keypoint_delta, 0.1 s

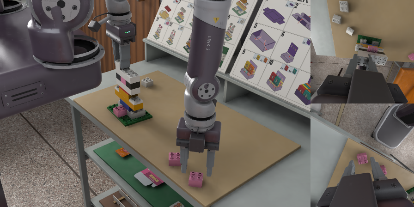R 94 582 709, 0 100 0, -98 0 21, 48. L -105 464 1066, 0 100 0, 53 0 -85, 30. Base. Camera 639, 0 50 87, 100 1 0

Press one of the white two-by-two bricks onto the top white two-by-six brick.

R500500500 L500502500494499508504499492 B500500500
